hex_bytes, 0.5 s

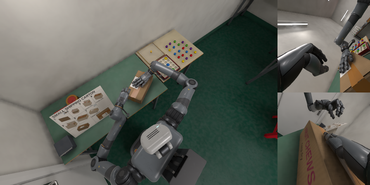R 8 1112 567, -30 93 -21, -77 -37 -52, 29, tips 58 103 74, 33 143 95, 6 154 100, -22 145 96. L -112 953 423, 14 61 78, -35 77 -53, 14, tips 17 -32 124, 25 -62 125, 6 -62 124, -13 -41 66. Base. Camera 1968, -2 92 40, 100 2 0

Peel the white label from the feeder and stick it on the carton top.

7E17C17E5800800800B69800800800800800800800800800800800800800800800800800800DC1800800800800800800800800800800800800800800800
